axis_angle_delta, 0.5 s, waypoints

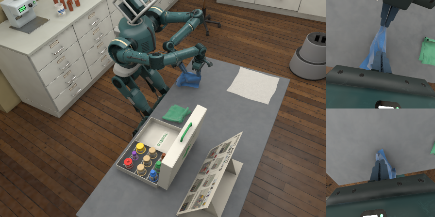R 494 -10 120, -4 2 -100, -2 -100 -2, 2. L 396 -14 118, 56 0 -83, 0 -100 0, 3. Base. Camera 1055 -1300 1343, -38 56 -74, 87 49 -8

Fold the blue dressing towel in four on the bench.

right position: 3.1 0.0 -3.3; rotation: 0.03 -0.93 0.37 0.1
left position: 3.1 -0.1 -3.1; rotation: -0.94 -0.17 -0.28 0.2; gripper: 0.3
base: 0.0 0.0 0.0
